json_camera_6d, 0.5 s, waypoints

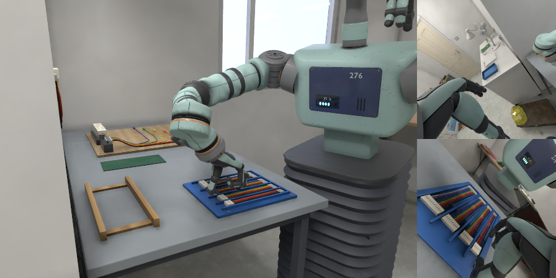R 44 124 678, -1 97 25, 89 -11 45, 28, tips 13 11 90, 13 68 91, 6 37 62. L 292 -177 453, 0 97 25, 68 -19 71, 81, tips 13 10 103, 18 -89 104, 3 -90 105. Base. Camera 330, 0 -97 -25
{"right": {"position": [0.044, 0.124, 0.678], "rotation": [-0.462, -0.227, 0.858, 0.887, -0.105, 0.450], "gripper": 0.028, "thumb": [0.013, 0.011, 0.090], "index": [0.013, 0.068, 0.091], "middle": [0.006, 0.037, 0.062]}, "left": {"position": [0.292, -0.177, 0.453], "rotation": [-0.736, -0.173, 0.654, 0.677, -0.187, 0.712], "gripper": 0.081, "thumb": [0.013, 0.010, 0.103], "index": [0.018, -0.089, 0.104], "middle": [0.003, -0.090, 0.105]}, "base": [0.000, 0.000, 0.000]}

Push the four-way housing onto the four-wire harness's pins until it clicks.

{"right": {"position": [0.063, 0.072, 0.671], "rotation": [-0.263, -0.248, 0.932, 0.965, -0.061, 0.256], "gripper": 0.029, "thumb": [0.013, 0.011, 0.091], "index": [0.013, 0.068, 0.092], "middle": [0.006, 0.037, 0.062]}, "left": {"position": [0.292, -0.176, 0.453], "rotation": [-0.736, -0.172, 0.655, 0.677, -0.187, 0.712], "gripper": 0.081, "thumb": [0.013, 0.010, 0.103], "index": [0.018, -0.089, 0.104], "middle": [0.003, -0.090, 0.105]}, "base": [0.000, 0.000, 0.000]}
